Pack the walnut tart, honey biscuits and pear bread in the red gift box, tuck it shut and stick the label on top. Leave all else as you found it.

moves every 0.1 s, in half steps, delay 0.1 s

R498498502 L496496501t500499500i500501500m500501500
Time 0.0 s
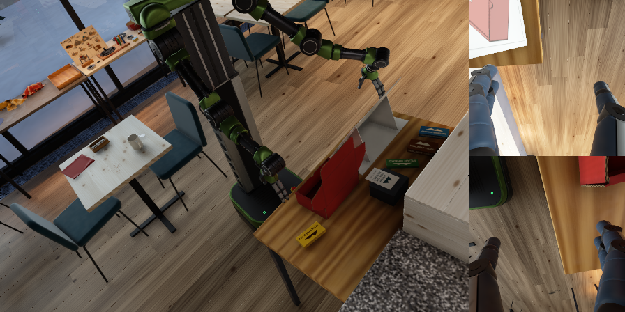C542 R453796496500600500557500418126t500425646i512574647m488574647e414709546 L597796634500600500443500582126t500575645i512426647m488426647e531705639

R502486478495504495500 L508494510500486492500t500491500i500509500m500509500
R510468441490510488500 L528488524500466482500t500488500i500512500m500512500
R516450407483514480500 L546482538498446471500t500489500i500511500m500511500
R520438388480518476500 L554478545498434467500t500489500i500511500m500511500
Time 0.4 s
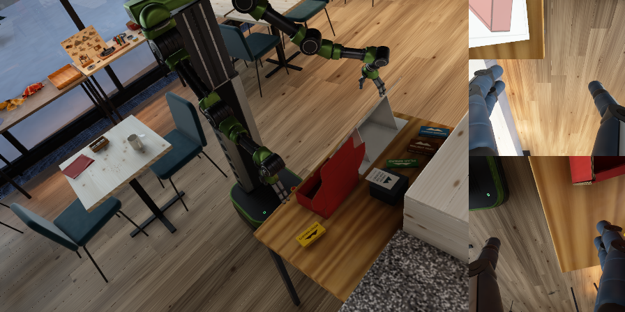C542 R454793491503600497554496416126t500425646i512574647m488574647e414708545 L600795635505600500436503577113t500566646i512436647m488436647e530705640

R519434383479518473500 L558474548497430465500t500489500i500511500m500511500
R517428381477518471500 L557472552497428465500t500492501i500506501m500506501
R511440402482514476500 L557470554495426464500t500498500i500502500m500502500
R506460436 L553468553492426466500t500496500i500504500m500504500
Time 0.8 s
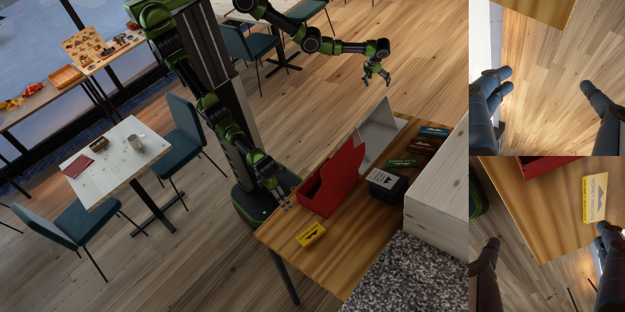C542 R458784473516598485545480413126t500425646i512574647m488574647e413703538 L610792643522597504415518549091t500554646i512446647m488446647e531705645

R502480470493504493500 L550466555490426467500t500484500i500513500m500513500
L548464554490426469500t500498500i500501500m500501500
R498496500 L538470546491440476500t500488499i500509500m500509500
L525478529495460485500t500508499i500495499m500495499
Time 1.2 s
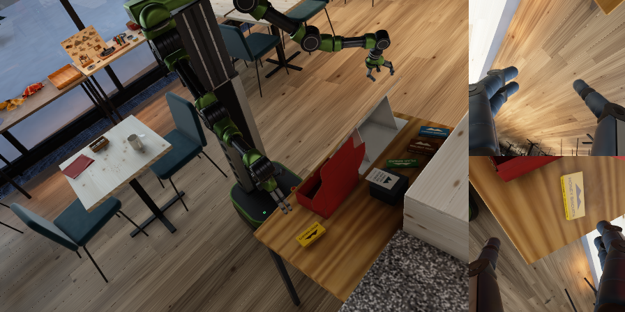C542 R459780467520596481541475413126t500425646i512574647m488574647e412701535 L618787651536593511407535512077t500547646i512452647m488452647e531706650

L509488514
hold
hold
hold
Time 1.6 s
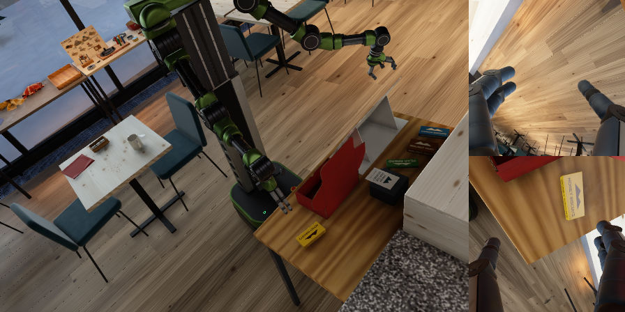C542 R459780467520596481541474413126t500425646i512574647m488574647e412701535 L621785654538591514408539500086t500553646i512449646m488449646e532705651

hold
hold
R495498503 L496496501
R493498505 L494494501
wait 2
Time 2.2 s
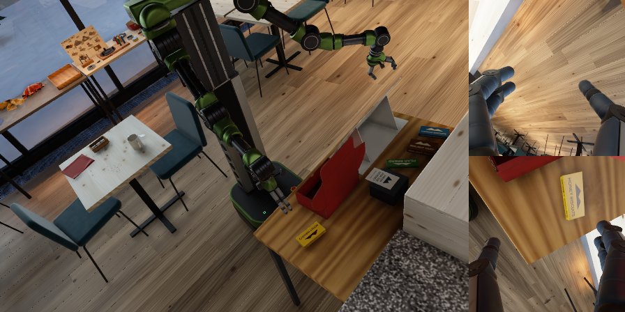C542 R459780467520596481541474413126t500425646i512574647m488574647e412702535 L621785654538591514408539500087t500553645i512449646m488449646e531706651

hold
hold
hold
B504500500
B511501499
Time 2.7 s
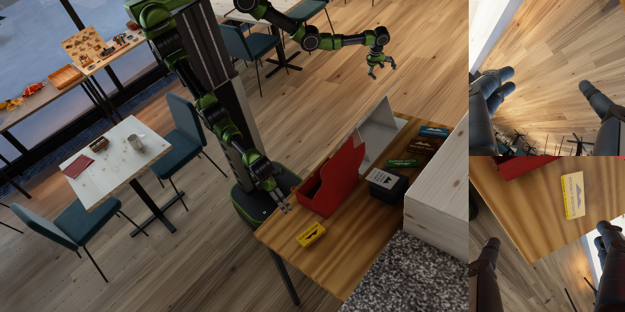C542 R458780468520596481541474413126t500425646i512574647m488574647e411702536 L620785654538591514408539500087t500553645i512449646m488449646e531706652

R498498500 B519503498
B527504496
L501502496500500500500 B534504496
B541505495
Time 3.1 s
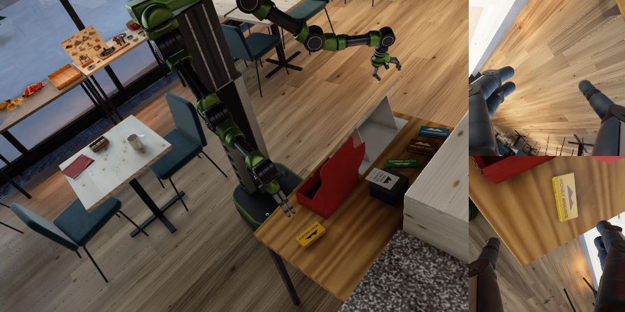C542 R462780461520596481541474412126t500425646i512574647m488574647e416702530 L626785646539591514408539500087t500553645i512449646m488449646e536706645

B546506495
B550506494
B552506494
B554506494
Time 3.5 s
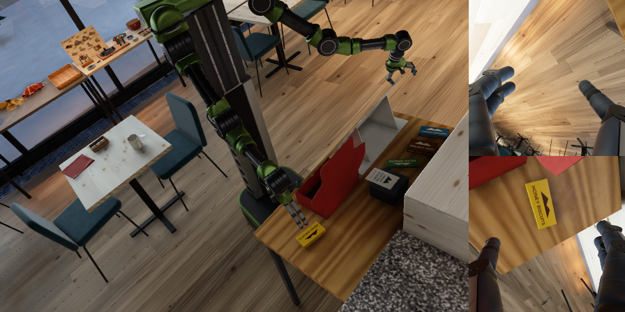C542 R473780445519596481539474412126t500425646i512574647m488574647e426702516 L639785628539591513408539502087t500553645i512449646m488449646e548706630

B554506494
B554506494
B552506494
L498496502 B549506494
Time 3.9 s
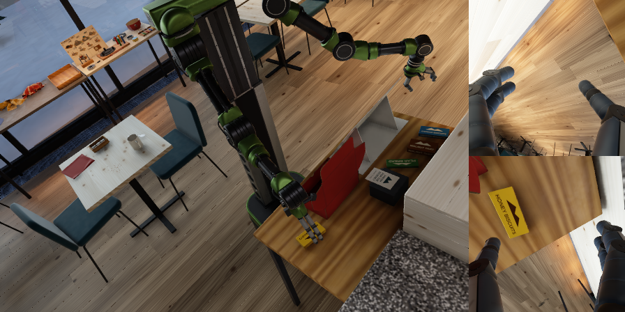C542 R483780429519596480538474411126t500425646i512574647m488574647e439702499 L652785609539591513408539503087t500553645i512449646m488449646e562706611

B544506495
B538505495
B532504496
B525503497
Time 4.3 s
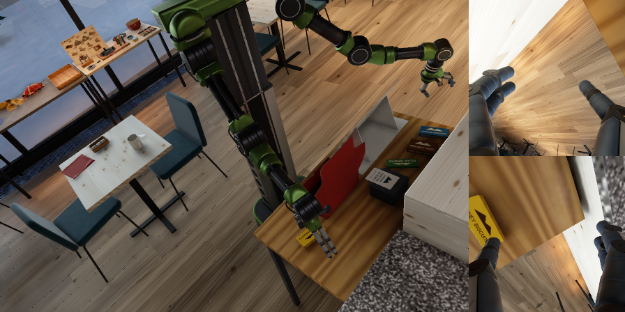C542 R493780413518596480536475410126t500425646i512574647m488574647e449703485 L665785590539591512408539505087t500553645i512449646m488449646e574706594

B517502498
B508501499
hold
hold
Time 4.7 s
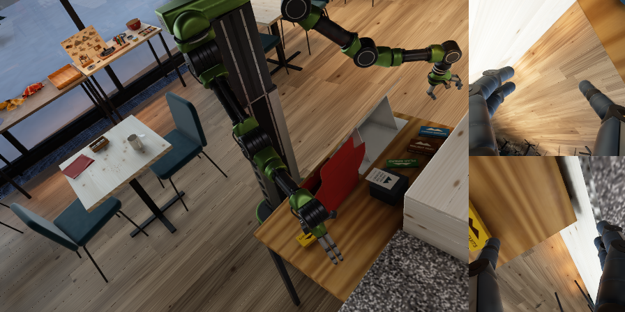C542 R496780408518596480536475410126t500425646i512574647m488574647e453703479 L669785584539591512408539505087t500553645i512449646m488449646e579706587

hold
hold
hold
hold
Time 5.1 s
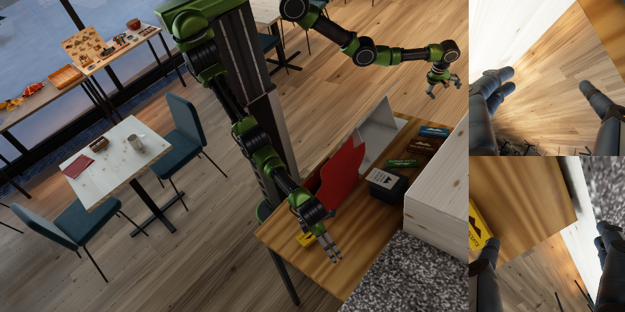C542 R495780408519596480536474410126t500425646i512574647m488574647e453702479 L668785585539591512408539505087t500553645i512449646m488449646e579706587

hold
hold
hold
L469510459489478502500
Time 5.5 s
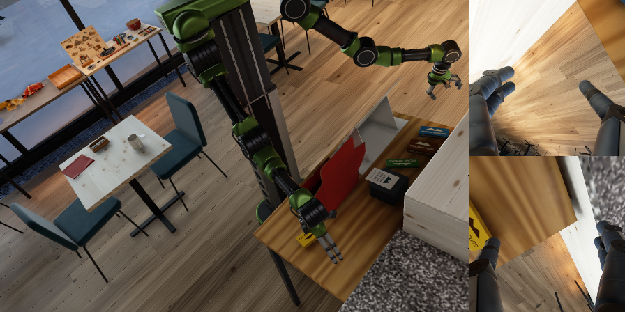C542 R496780408519596480536474410126t500425646i512574647m488574647e453702479 L669785584539591512408539505087t500553645i512449646m488449646e579706587

L444524413480456506500
L418534376473438511500
L405534361470432517500
L395530361471430521500
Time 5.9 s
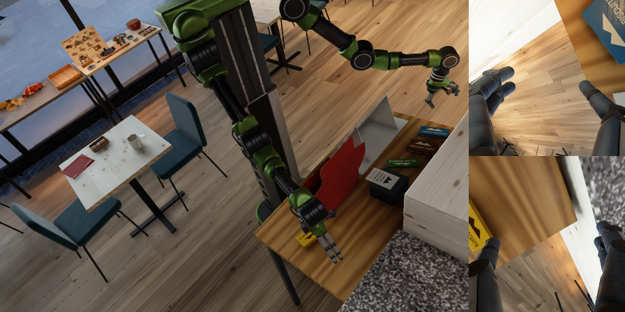C542 R496780408519596480536474410126t500425646i512574647m488574647e453702479 L663788575535593511408537487087t500553645i512449646m488449646e576708585

L390526364471432525500
L386522367472432527500
L381522370473432531500
L378526376475428532500
